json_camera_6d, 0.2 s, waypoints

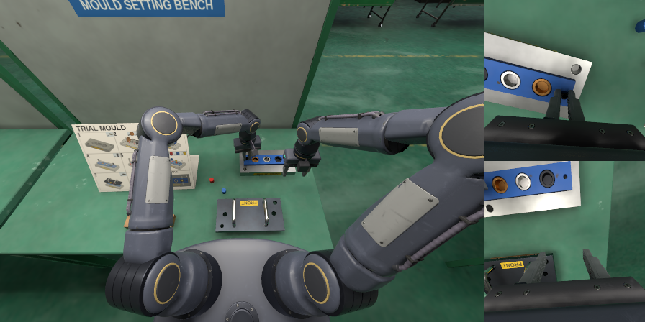R 199 45 679, 0 58 81, 100 0 0, 64. L 23 -16 835, 0 58 82, -98 16 -12, 11. Base. Head 0 54. Camera 730, 0 -58 -81
{"right": {"position": [0.199, 0.045, 0.679], "rotation": [-0.001, -0.813, 0.582, 1.000, -0.003, -0.003], "gripper": 0.064}, "left": {"position": [0.023, -0.016, 0.835], "rotation": [0.196, 0.803, -0.563, -0.981, 0.158, -0.116], "gripper": 0.011}, "base": [0.000, 0.000, 0.000], "head": [-0.002, 0.950]}

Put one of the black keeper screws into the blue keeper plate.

{"right": {"position": [0.199, 0.045, 0.679], "rotation": [0.000, -0.812, 0.583, 1.000, -0.003, -0.004], "gripper": 0.064}, "left": {"position": [0.023, -0.016, 0.834], "rotation": [-0.030, 0.818, -0.575, -1.000, -0.026, 0.014], "gripper": 0.021}, "base": [0.001, -0.001, 0.000], "head": [-0.004, 0.947]}
